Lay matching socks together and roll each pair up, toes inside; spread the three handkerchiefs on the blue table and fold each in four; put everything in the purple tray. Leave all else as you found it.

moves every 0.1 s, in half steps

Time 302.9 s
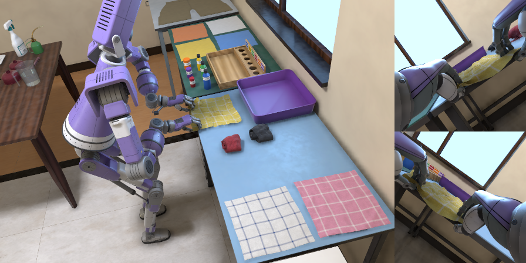C541 R461779572552583521577444531019t515531624i521564625m504565625r487563622e409747479 L455779611563578502422563498002t517456620i520441623m504438623r487437621e387721673

R506494501496500511500t500503500i500496500m500495500r500496500 L502492500500500522500t499507503i501498502m500499502
R506494501496500511500t500504500i500496500m500495500 L502492500500500522500t499506503m500500501r500503500
R505494503496500511500i500496500m500495500r500497500 L502490498500500520500t499503502i500499501
R505492503496500511500i500499499m500498499r500496500e519500507 L502488500499500516500t500498500i500502500m500502500r500502500
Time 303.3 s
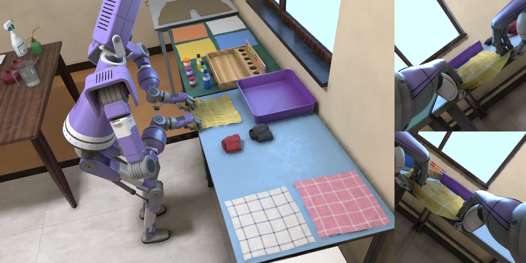C541 R462778572546587518581451532010t515535624i521559625m504561626r487559622e411747479 L455778611550586501414550497009t516463623i521439625m504438625r487441621e387717675

R504490501496500511500t501513496i499492498m501495498r500495500 L500488500500500512500t500496499i500503499m500502500r500502500
R504488501498500511500t502524490i499486495m501492497 L502488500500500510500t500495499i500504499m500503500
R504488501497500509500t503527487i499484494m501492497 L502490500500500510500t500495498i500504499r500502500
R502492502497500507500t500492502i501504501m500501501r500501500 L502492498499502508500t500494498i499504499m500503499
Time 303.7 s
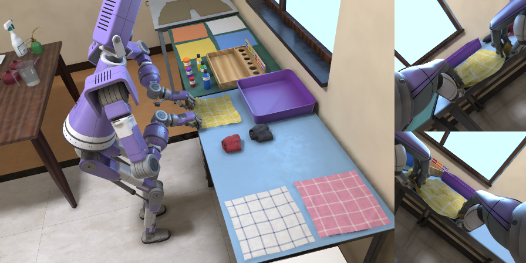C541 R463776572539591516584458533000t515545621i521555624m505554623r487554622e414747480 L455776610543590501410543497001t516458622i521443624m504441625r487443621e388715676

R500496500497500505500t501497501i500499500m499502501r500499500 L500496500501500506500t501495498
R500498500t502506498i500494498m500499500r500498500 Li500504499r500501500
Rt502518493i499488496m500495498 Lt501495499
Rt502516493i499490496 Li500504499
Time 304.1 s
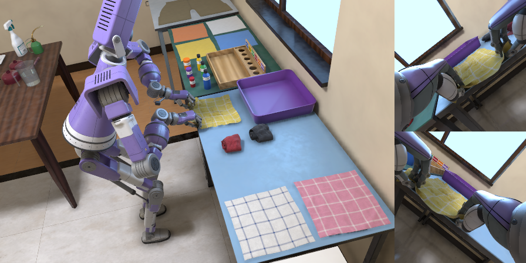C541 R463775572537592515585460534000t515544622i521555624m504554624r487553622e415747481 L455775610540591501409540497000t515457621i521443624m504443624r487444621e389714676

Rt502513495m500497499 Lm500501500r500501500
Rt502510496i500491497r500499500 Lt501494498i499505499m500502500
R500498500t502508497i500493497m500498499 L500498500t501495498r500501500
R502494500500500502500t501506498i500493498m500499500 L502494500t501497499i500504499r500501500
R504486501501500504500 L504486501498500502500t501498499r500502500e507486505
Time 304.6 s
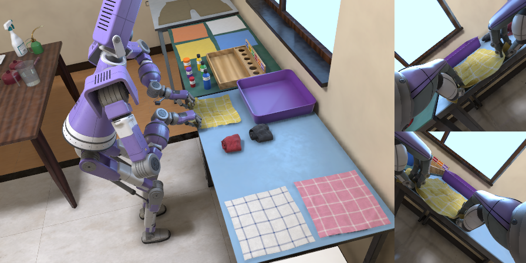C541 R463775572537592515585460534000t515545622i521555625m504554624r487551622e415747481 L455775610540591501409540497000t515457622i521443625m504444624r487445621e389714676

R506476501499500506500t501507498 L508476501499502506500t501498500i500503499
R510468500497500507500m500498499r500499500 L511468502499502508500t500499500m500499501
R514466501495500509500 L514466501500500510500i500502500
R519464503496502511500t501508497i499492497 L521464502500500512500
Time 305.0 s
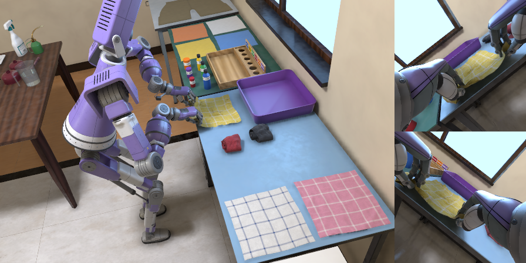C541 R465769572533594514587465535000t515545622i521555625m504554624r487551622e419746483 L456769611536593500407536498000t515458622i521444625m504444624r487447621e391710678

R525464504496502511500 L525464504500500512500
R529464503496500511500e544492521 L529466505500500512500m500501500r500501500
R533468504496500511500e546488520 L531468505500500512500
R535472504496500511500 L535470504500500512500
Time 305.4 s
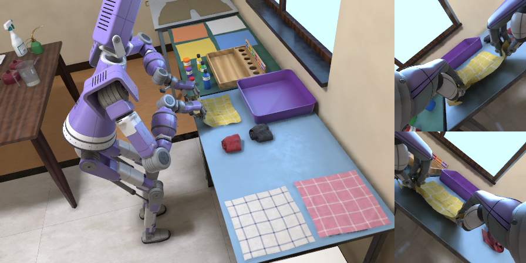C541 R470762573525596510590473535000t515545622i521555625m504554624r487551622e427745487 L462762612527596500404527498000t515458623i521444625m504444625r487448621e395705679

R538474506496500511500 L536476506500500512500i500502499
R538480506494500513500 L538480506500500512500
R538484506494500513500 L540484505498500513500
R540486505496500513500 L541486505498500513500e533478494
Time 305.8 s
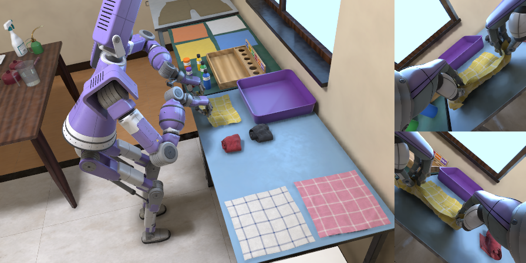C541 R476758574517598507591481536000t515545622i521555625m504554624r487550622e434742492 L468758613520598500402520498000t515458623i521444625m504445625r487448621e401701678

R543488504496500513500 L541488505500500514500
R544490506496500513500 L543490504500500514500
R544492506494500511500 L544492506500500514500
R544496506494500511500 L544494506500500512500
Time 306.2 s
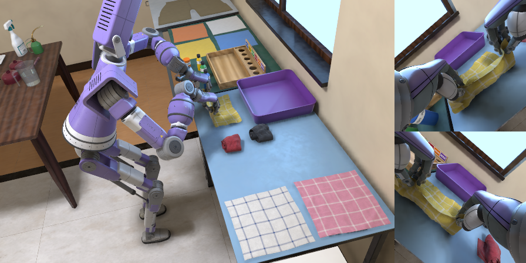C541 R486756575507600503593492536000t515545622i521555625m504554624r487550622e441739497 L478756614508600500400508498000t515458623i521444625m504445625r487448621e408698676

R544498506496500513500 L543496504500500512500
R543502504496500513500 L544502506498500513500
R541508505496500511500e527480517 L542508507499500514500
R541512505496500511500 L542512507500500514500
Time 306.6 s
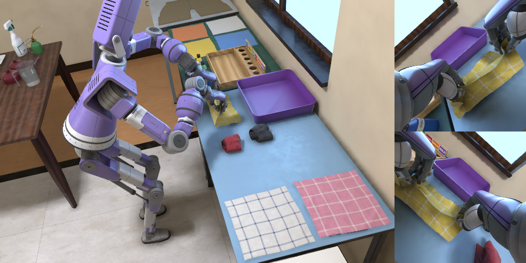C541 R493756576499600500593501537000t515545622i521555625m504554624r487550622e447736502 L485756615500600499400500498000t515458623i521444625m504445625r487448621e414696673

R541516505496500513500 L543516504500500512500e537494477
R541518505496500513500 L541520505500500512500
R540522505496500511500 L538520506500500512500
R536522506495500509500 L535524504500500512500
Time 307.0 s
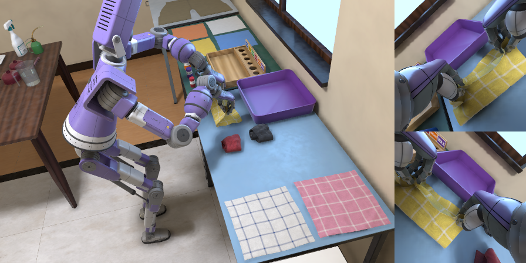C541 R502760577489599497592511536000t515545622i521555625m504554624r487550622e451732507 L494760616489599499401489498000t515458623i521444625m504445625r487448621e422696668

R531526505497500507500 L531526505499500508500
R531528505497500505500 L529528505501500506500
R527530503499500504500 L525530506
R523530504 L523530502500500502500
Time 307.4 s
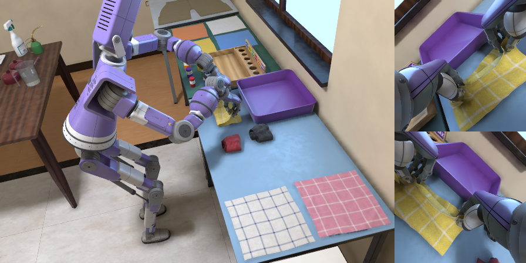C541 R509766578485599494592516536000t515545622i521555625m504554624r487550622e453731511 L500765617484599499401484498000t515458623i521444625m504445625r487448621e426698664

R515526503500500502500 L517526503
R509516503 L512516500
R504506499 L504508501500500500500
R502502500
